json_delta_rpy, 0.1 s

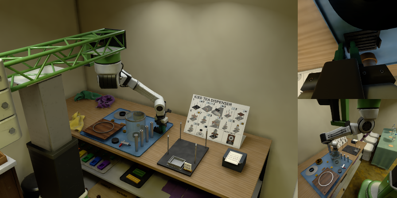R 808 -76 26, 17 -3 -99, 15 99 0, 17. Base. Camera -685 -869 1073, 77 47 -42, 51 -86 -2

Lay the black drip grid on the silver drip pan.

{"arm": {"rotation": {"roll": -0.2, "pitch": -0.1, "yaw": 0.0}}}
